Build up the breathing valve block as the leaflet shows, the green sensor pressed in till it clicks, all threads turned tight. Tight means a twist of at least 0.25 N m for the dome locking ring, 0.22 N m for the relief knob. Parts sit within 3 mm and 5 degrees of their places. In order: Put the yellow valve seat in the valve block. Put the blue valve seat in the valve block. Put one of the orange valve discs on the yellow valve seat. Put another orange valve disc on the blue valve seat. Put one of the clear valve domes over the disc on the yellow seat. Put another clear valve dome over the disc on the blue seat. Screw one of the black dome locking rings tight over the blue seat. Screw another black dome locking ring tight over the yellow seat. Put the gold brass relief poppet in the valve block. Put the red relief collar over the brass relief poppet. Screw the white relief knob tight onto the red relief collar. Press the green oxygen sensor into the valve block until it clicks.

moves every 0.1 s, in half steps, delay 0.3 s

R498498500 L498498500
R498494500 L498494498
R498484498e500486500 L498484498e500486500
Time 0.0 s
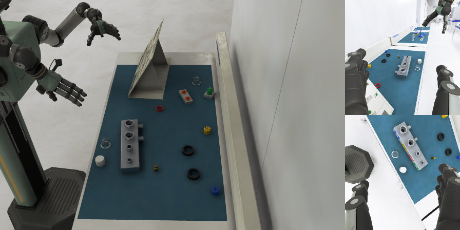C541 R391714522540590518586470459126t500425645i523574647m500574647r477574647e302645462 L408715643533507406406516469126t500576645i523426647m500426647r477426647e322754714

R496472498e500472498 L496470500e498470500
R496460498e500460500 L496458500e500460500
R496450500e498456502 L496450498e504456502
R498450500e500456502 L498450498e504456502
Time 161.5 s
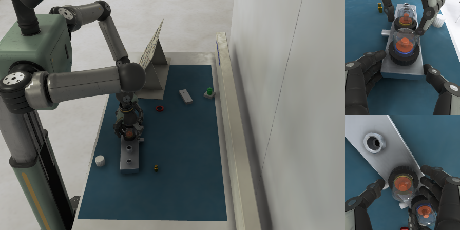C541 R444784543500600500406500534067t500457645i523542647m500541647r477541647e460665487 L442789572510550414401500489076t500548645i523462647m500454647r477454647e404691669

R499498497500390500500e499504502
R494502500502388501500e499502504 Lt500494500m500507499
R496496501502386501500e499496504
R496498499500388500500e502504501
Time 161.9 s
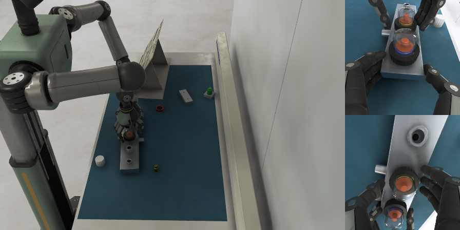C541 R444784543500600499412499453067t500457645i523542647m500541647r477541647e460664487 L442789571510550414401501489076t500548645i523462647m500454647r477454647e404691669

R497500497500388500500e499502502 Le503500497
R497500497500388500500e501506498
R497500497500388500500 Lt500495500
R499496497502388501500e501494498
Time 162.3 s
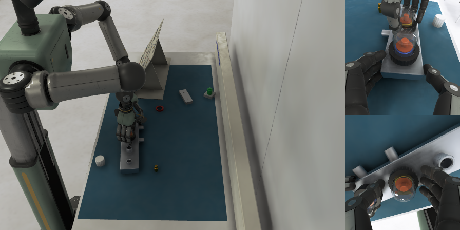C541 R444783543500600500476500403067t500457645i523542647m500541647r477541647e460665488 L442789572509550414401500489076t500548645i523462647m500454646r477454647e404690669

R497498497502390501500e502502494 Lt500496500
R497498497500414500500e503510492
R497500497500456500500 Li500499500
hold
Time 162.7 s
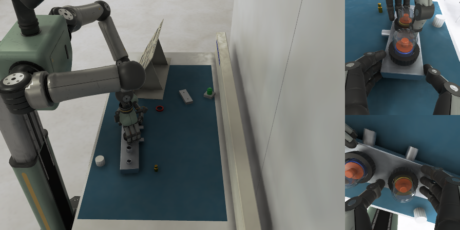C541 R444784543500600500556500417067t500457645i523542647m500541647r477541647e460664488 L442789572510550414401501489076t500548645i523462647m500454646r477454647e403691669

Lm500506500
hold
Rt500504500i500497500m500497500r500496500
Rt500507500i500493500m500493500r500493500
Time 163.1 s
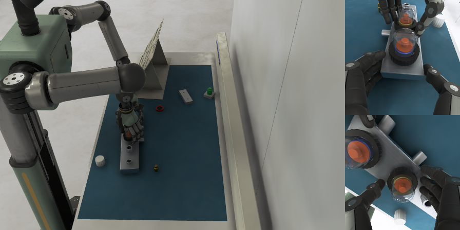C541 R444784543500600500578500437067t500457645i523542647m500541647r477541647e460665487 L442789571510550414401501489076t500548645i523461647m500454646r477454647e403691669

Rt500510500i500490500m500490500r500490500
Rt500511500i500489500m500489500r500489500 Lt500495500m500507500
Rt500508500i500493500m500493500r500498500
Rt500505499i500499499m500497499r500500499
Rt500511497i500498499m500493498r500498499
R499498497t500516495i500496498m500490497r500494498
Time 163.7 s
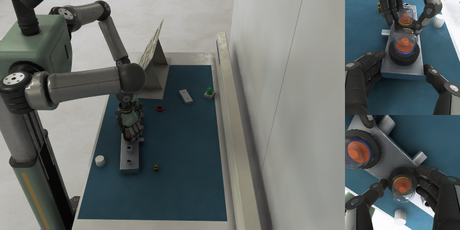C541 R444784543500600500578500437052t500464645i523533647m500534647r477531647e460665487 L442789571510550414401501489076t500548645i523461647m500454646r477454647e403691669

R499498497500526500500t500515496m500490498
R501498498501572498500t500518496i500494499m500485498r500493499
R501498498499604497500
R501496498500614500500
